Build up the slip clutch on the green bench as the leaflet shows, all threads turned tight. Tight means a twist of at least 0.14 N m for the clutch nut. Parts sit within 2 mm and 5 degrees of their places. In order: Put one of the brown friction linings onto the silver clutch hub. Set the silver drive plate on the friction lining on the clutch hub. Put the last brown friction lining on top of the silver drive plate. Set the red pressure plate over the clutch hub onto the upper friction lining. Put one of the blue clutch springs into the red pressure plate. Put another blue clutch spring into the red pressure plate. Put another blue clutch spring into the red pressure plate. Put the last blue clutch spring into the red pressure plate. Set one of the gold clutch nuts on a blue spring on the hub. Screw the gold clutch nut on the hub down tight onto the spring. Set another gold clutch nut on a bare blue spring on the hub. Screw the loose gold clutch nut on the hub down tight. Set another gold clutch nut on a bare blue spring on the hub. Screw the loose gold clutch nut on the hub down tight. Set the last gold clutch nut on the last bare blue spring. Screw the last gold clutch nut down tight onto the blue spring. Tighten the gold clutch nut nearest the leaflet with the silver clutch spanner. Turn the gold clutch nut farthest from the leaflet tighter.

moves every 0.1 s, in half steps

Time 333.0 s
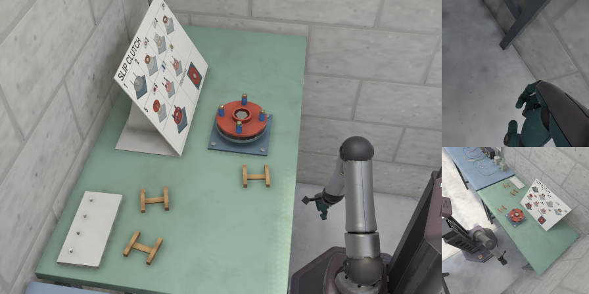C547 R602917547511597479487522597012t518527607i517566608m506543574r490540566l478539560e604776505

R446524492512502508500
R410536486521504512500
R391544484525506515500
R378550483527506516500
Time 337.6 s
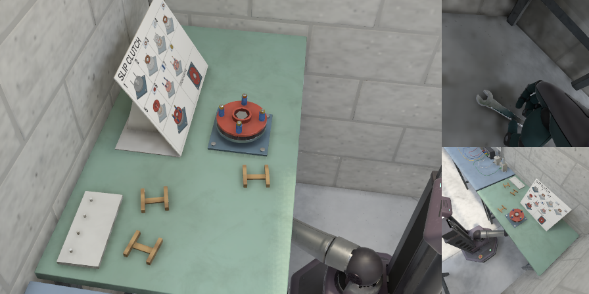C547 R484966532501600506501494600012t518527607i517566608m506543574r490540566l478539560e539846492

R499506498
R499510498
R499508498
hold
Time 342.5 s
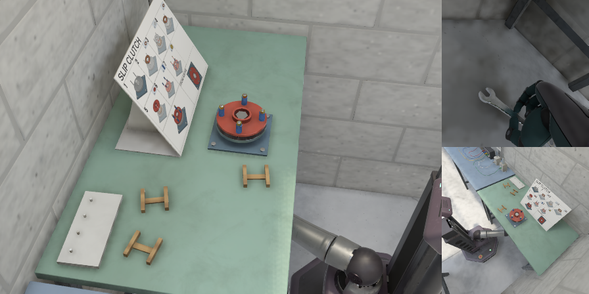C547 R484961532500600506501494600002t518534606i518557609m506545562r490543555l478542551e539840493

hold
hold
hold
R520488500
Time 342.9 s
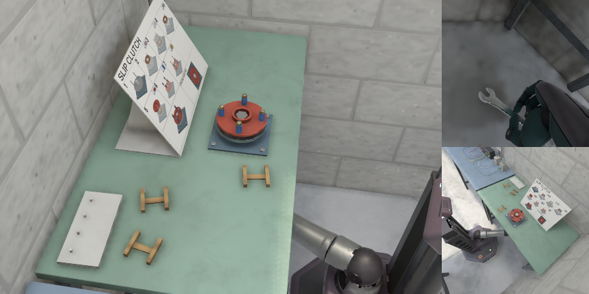C547 R484959532500600506501494600002t518534606i518557609m506545562r490543555l478542551e539839493

R544476500
R571460501
R589452501t499505498i501493495
R599450501
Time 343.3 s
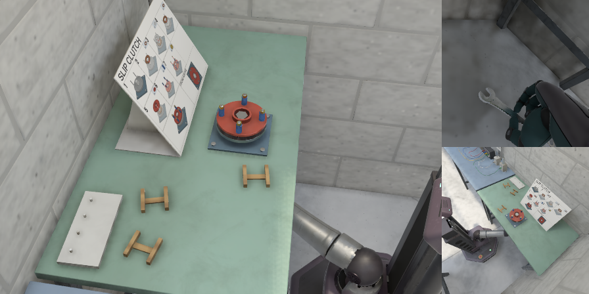C547 R496953532500600507501493600002t518534606i518557608m506545562r490543555l478542551e542829496

R605450503
R607454504500500500500
R609456507
R611462511503498501500
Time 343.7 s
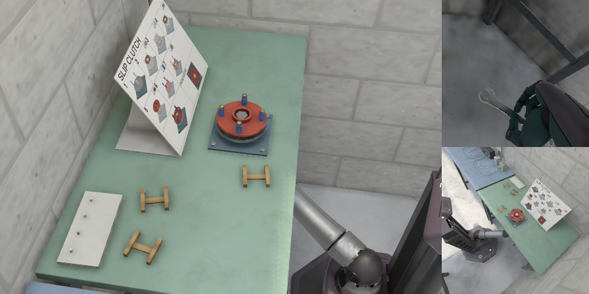C547 R514945533500600507500493600002t518533607i518557608m506545562r490543555l478542551e548815500

R611466513503498503500e550452528
R612472515505498502500e554460531
R614474518506500504500e560466534
R613474517e561470532
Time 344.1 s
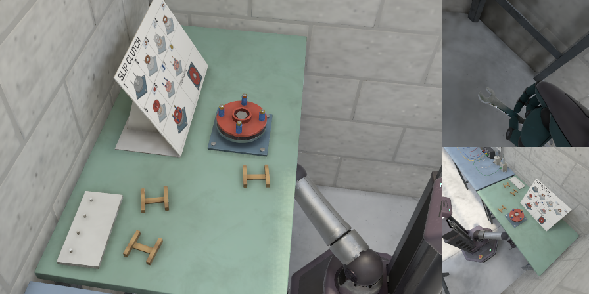C547 R534941536498599510499490599002t518533607i518557608m506545562r490543555l478542551e557808505

R611472517504498505500e565470532
R612472515503498503500e569472530
R611470513505498502500e572474529
R612468508
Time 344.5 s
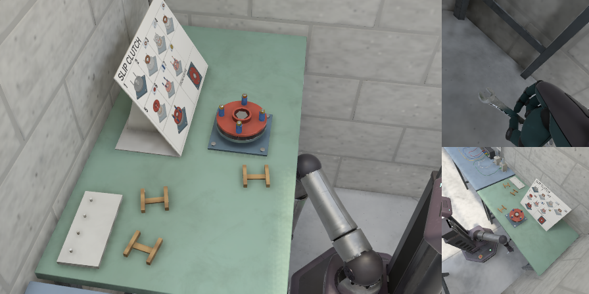C547 R550937538496599512499488599002t518533607i518557608m506545562r490543555l478542551e569803511

R611466507
R610464500502502499500
R611464498501504497500
R610464496
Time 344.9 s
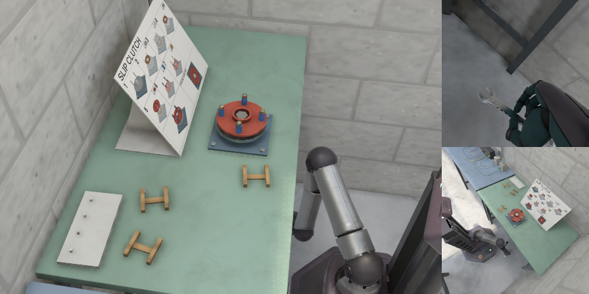C547 R572930539497599514500486599002t518533607i518557608m506545562r490543555l478542551e581797513

R610462496e579464504
R608462497501502497500e580464501
R604462497e577464496
R595466496501504497500e569466493
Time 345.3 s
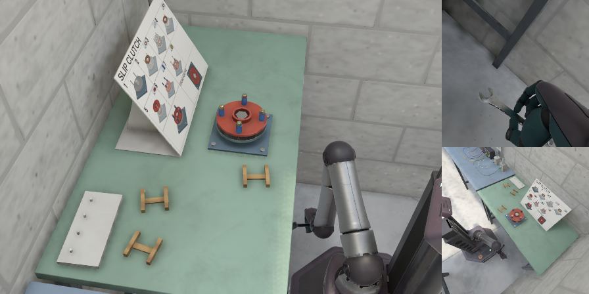C547 R588925538498599514500486599002t518533607i518557608m506545562r490543555l478542551e594791514

R586470496
R571476496499502498500
R556480498
R534486498
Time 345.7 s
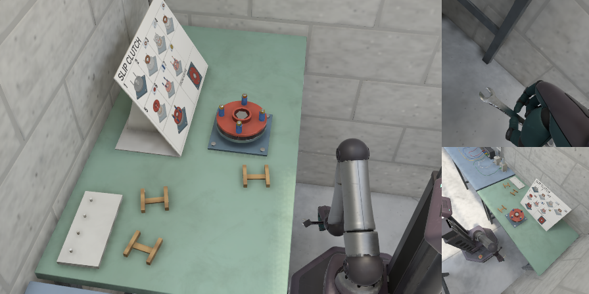C547 R602920537500599514502486599002t518533607i518557608m506545562r490543555l478542551e604786512

hold
hold
hold
R500500500
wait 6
R500494500e498496501
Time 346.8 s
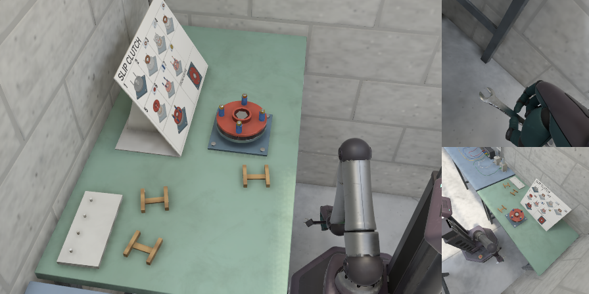C547 R603920537500599514502486599002t518533607i518557608m506545562r490543555l478542551e605785511

R500486500e498488501
R500476500e498478501
R500470500e500470500
R500462500e500464500
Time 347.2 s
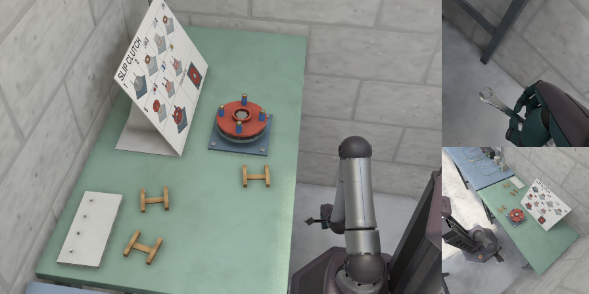C547 R603916537500599514502486599002t518533607i518557608m506545562r490543555l478542551e605782511

R500454500e500456500
R500446500e499446498
R500438500e500440496
R500432500e500434491
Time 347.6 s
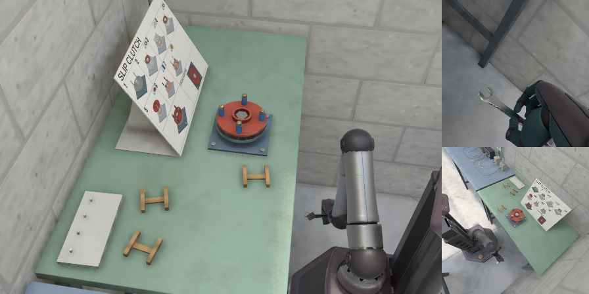C547 R603908538500599514502486599002t518533607i518557608m506545562r490543555l478542551e605773511

R500438500e500438496
R499442498e499442498
R499442498e499444498
R500442500e499444498
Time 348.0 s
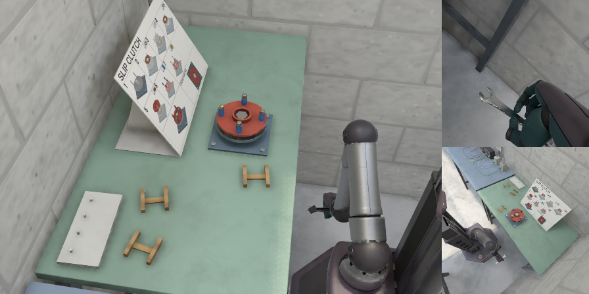C547 R603899538500599514502486599002t518533607i518557608m506545562r490543555l478542551e605763510

R500444500e500446500
R500446500e500446500
R500448500e501450502
R500446500e500448500
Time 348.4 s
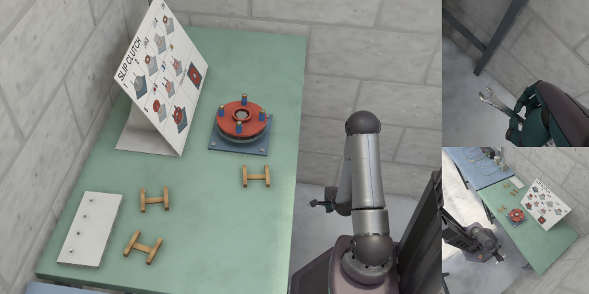C547 R603889538500599514502486599002t518533607i518557608m506545562r490543555l478542551e605753510

R500446500e501448502
R500444500e500446500
R500446500e501448502
R499444498e500446500
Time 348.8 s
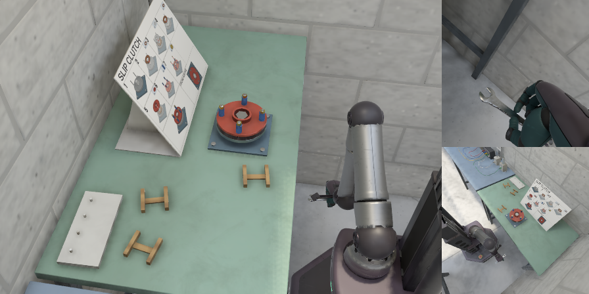C547 R603879538500599514502486599002t518533607i518557608m506545562r490543555l478542551e605744510

R499444498e500446500
R501442497e499444498
R502444499e500446500
R502442499e500444500
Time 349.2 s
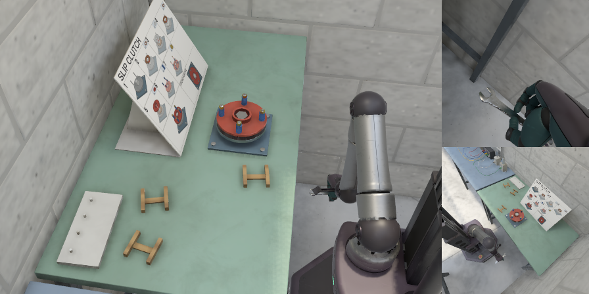C547 R603869538500599514502486599002t518533607i518557608m506545562r490543555l478542551e605735510

R500442500e500442500
R500444500e500444500
R500446500e501448502
R499446498e501448502
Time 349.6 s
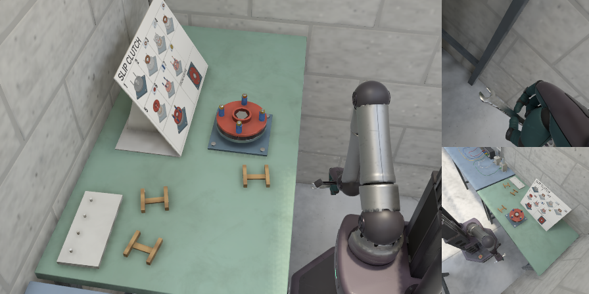C547 R603860538500599514502486599002t518533607i518557608m506545562r490543555l478542551e605725510

R499444498e500444500
R500442500e499444498
R500442500e499444498
R500442500e500444500
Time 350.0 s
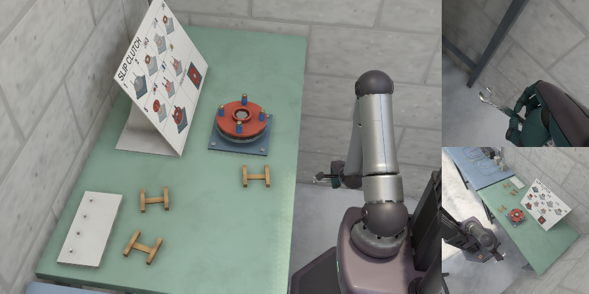C547 R603850538500599514502486599002t518533607i518557608m506545562r490543555l478542551e605716510

R499442498e500444500
R499444498e500446500
R502444499e500446500
R502444499e500446500
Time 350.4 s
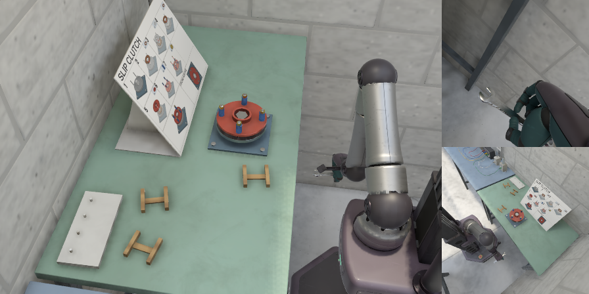C547 R603842538500599514502486599002t518533607i518557608m506545562r490543555l478542551e605706510

R500442500e500444500
R499442498e500444500
R499444498e500444500
R500446500e500448500
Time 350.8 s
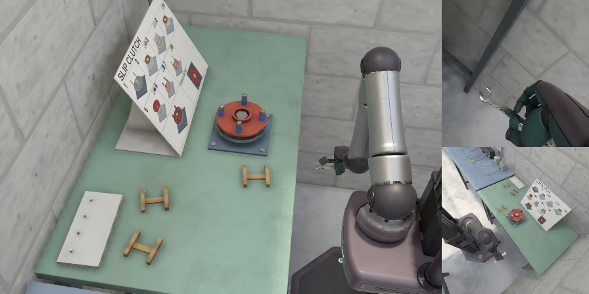C547 R603832538500599514502486599002t518533607i518557608m506545562r490543555l478542551e605697510

R500448500e501450502
R500452500e500454504
R501458497e502460508
R501466497e501468506
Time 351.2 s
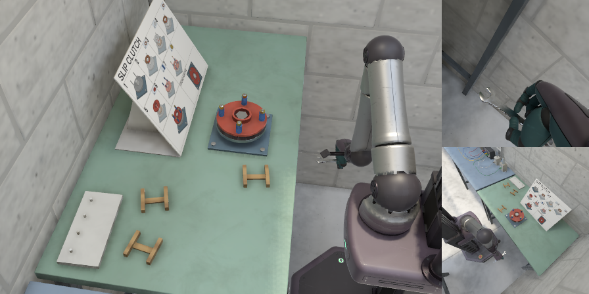C547 R603823538500599514502486599002t518533607i518557608m506545562r490543555l478542551e605689511

R501474497e499476503
R500482500e500484500
Rt498505497e499492498
hold
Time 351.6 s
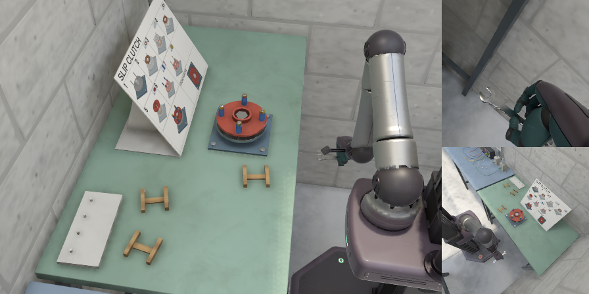C547 R603820538500599514502486599002t518533607i518557608m506545562r490543555l478542551e605685512

hold
hold
R499494498
R499486498e502488499
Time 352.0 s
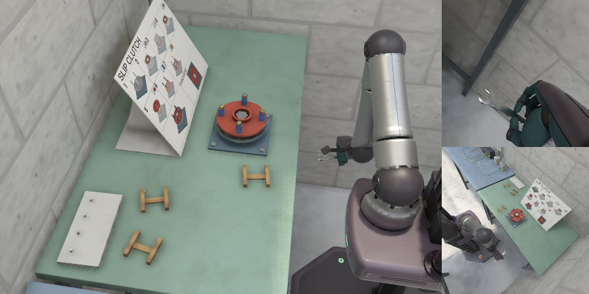C547 R603820538500599514502486599002t517533607i518557608m506545562r490543555l478542551e605685511

R499478498e500480500
R502470499e501472502
R502464499e501466502
R500456500e500458500
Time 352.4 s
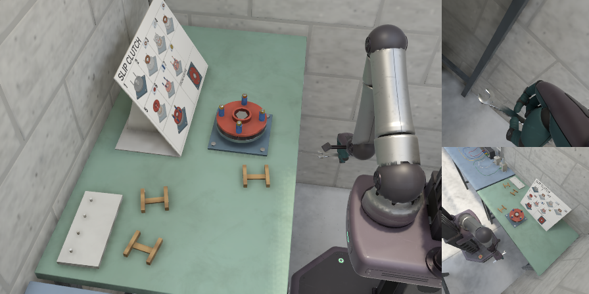C547 R603816538500599514502486599002t517533607i518557608m506545562r490543555l478542551e605681512

R499448498e499450498
R499440498e500442496
R499434498e501434493
R502434499e501434493
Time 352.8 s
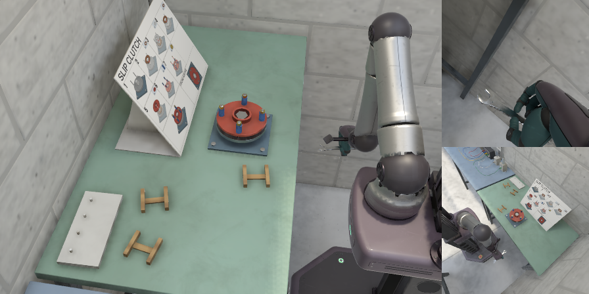C547 R603806538500599514502486599002t517533607i518557608m506545562r490543555l478542551e605671511

R502440499e500440496
R502444499e499446498
R499444498e499446498
R499446498e500448500
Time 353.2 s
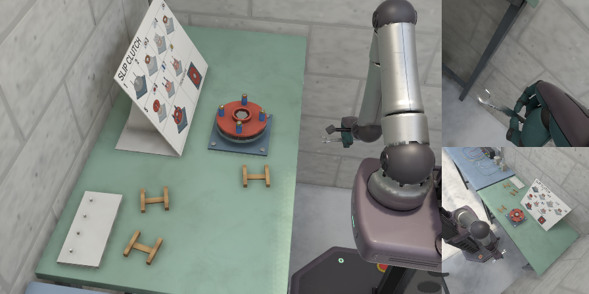C547 R603797538500599514502486599002t517533607i518557608m506545562r490543555l478542551e605661510

R499446498e500448500
R499446498e500448500
R500446500e500448500
R500444500e500446500
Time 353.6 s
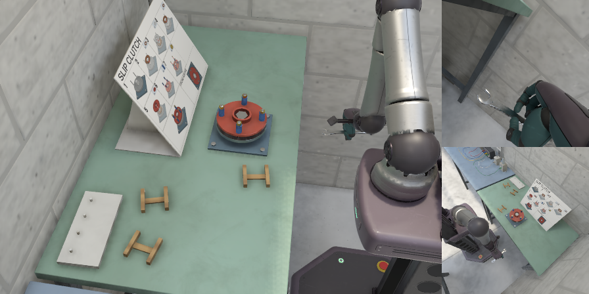C547 R603787538500599514502486599002t517533607i518557608m506545562r490543555l478542551e605652510

R502442499e500444500
R501440497e500442500
R501440497e499442498
R499444498e500444500
